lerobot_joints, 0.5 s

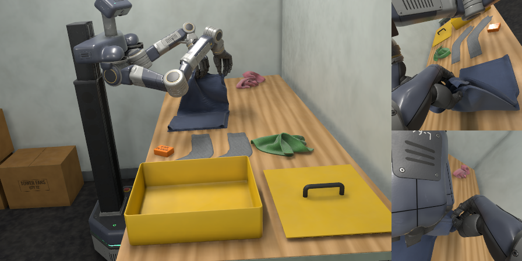R joints 22 86 -54 71 87 -87 -21, 554 -40 215, 0 0 -100, 38 93 0, 0, tips 17 51 120, 23 60 126, 2 54 125, -13 50 122, -28 52 109. L joints -69 95 68 95 -58 -110 -81, 439 -41 215, 0 0 -100, -37 93 0, 5, tips 16 -41 122, 21 -61 125, 4 -61 125, -13 -57 122, -28 -58 109. Torso joints 475. Base. Camera 483 -1810 639, -4 93 -38, 100 1 -8
{"right_j1.pos": 21.8, "right_j2.pos": 85.6, "right_j3.pos": -54.3, "right_j4.pos": 71.4, "right_j5.pos": 86.8, "right_j6.pos": -87.4, "right_j7.pos": -20.8, "right_grip.pos": 0, "right_thumb_x.pos": 17.4, "right_thumb_y.pos": 50.5, "right_thumb_z.pos": 119.7, "right_index_x.pos": 23.4, "right_index_y.pos": 59.9, "right_index_z.pos": 126.4, "right_middle_x.pos": 2.4, "right_middle_y.pos": 53.9, "right_middle_z.pos": 124.5, "right_ring_x.pos": -12.6, "right_ring_y.pos": 50.3, "right_ring_z.pos": 121.5, "right_little_x.pos": -27.9, "right_little_y.pos": 52.4, "right_little_z.pos": 109.4, "left_j1.pos": -69.5, "left_j2.pos": 95.2, "left_j3.pos": 67.7, "left_j4.pos": 94.7, "left_j5.pos": -57.7, "left_j6.pos": -110.4, "left_j7.pos": -81.3, "left_grip.pos": 5, "left_thumb_x.pos": 16.0, "left_thumb_y.pos": -41.1, "left_thumb_z.pos": 122.4, "left_index_x.pos": 21.4, "left_index_y.pos": -60.8, "left_index_z.pos": 125.4, "left_middle_x.pos": 3.6, "left_middle_y.pos": -60.6, "left_middle_z.pos": 124.6, "left_ring_x.pos": -12.7, "left_ring_y.pos": -56.6, "left_ring_z.pos": 121.5, "left_little_x.pos": -28.0, "left_little_y.pos": -57.8, "left_little_z.pos": 109.3, "t1.pos": 474.8, "forward.pos": 0.0, "left.pos": 0.0, "turn_left.pos": 0.0}

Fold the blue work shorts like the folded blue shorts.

{"right_j1.pos": 30.6, "right_j2.pos": 81.7, "right_j3.pos": -53.7, "right_j4.pos": 73.9, "right_j5.pos": 88.4, "right_j6.pos": -89.2, "right_j7.pos": -27.6, "right_grip.pos": 0, "right_thumb_x.pos": 20.8, "right_thumb_y.pos": 79.5, "right_thumb_z.pos": 101.0, "right_index_x.pos": 19.4, "right_index_y.pos": 32.0, "right_index_z.pos": 113.5, "right_middle_x.pos": 4.3, "right_middle_y.pos": 43.5, "right_middle_z.pos": 119.1, "right_ring_x.pos": -12.6, "right_ring_y.pos": 49.3, "right_ring_z.pos": 121.5, "right_little_x.pos": -27.9, "right_little_y.pos": 51.6, "right_little_z.pos": 109.4, "left_j1.pos": -75.3, "left_j2.pos": 91.5, "left_j3.pos": 69.4, "left_j4.pos": 89.5, "left_j5.pos": -53.6, "left_j6.pos": -102.0, "left_j7.pos": -72.1, "left_grip.pos": 0, "left_thumb_x.pos": 17.4, "left_thumb_y.pos": -55.7, "left_thumb_z.pos": 116.2, "left_index_x.pos": 20.3, "left_index_y.pos": -49.9, "left_index_z.pos": 121.7, "left_middle_x.pos": 3.9, "left_middle_y.pos": -56.0, "left_middle_z.pos": 122.8, "left_ring_x.pos": -12.6, "left_ring_y.pos": -55.6, "left_ring_z.pos": 121.2, "left_little_x.pos": -27.8, "left_little_y.pos": -58.6, "left_little_z.pos": 109.3, "t1.pos": 476.3, "forward.pos": 0.0, "left.pos": 0.0, "turn_left.pos": 0.0}
